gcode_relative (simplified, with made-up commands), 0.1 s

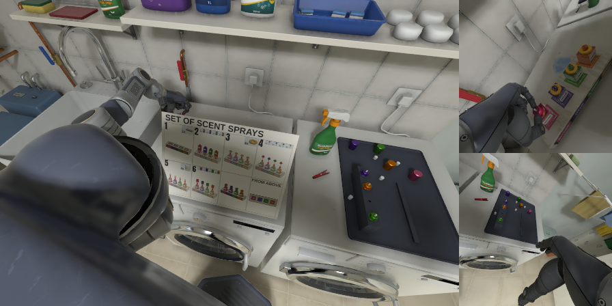R 344 -341 255, 0 0 -100, 100 0 0, 96, tips 15 -12 123, 21 106 124, 4 106 125, -13 107 122, -28 104 102. L 482 641 80, 0 0 -100, -98 20 0, 6, tips 20 -32 106, 19 -61 108, 7 -45 63, -11 -43 56, -22 -42 51. Base. Head 39 52. Camera 91 49 677, 48 39 -79, 63 -78 0

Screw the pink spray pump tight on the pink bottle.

T2 G91 G1 X0.0 Y0.0 Z0.0 A0.0 B0.0 C0.0 S10.8
T2 M100 (thumb) 0.5 2.4 0.9
T2 M100 (index) -0.2 -1.1 0.0
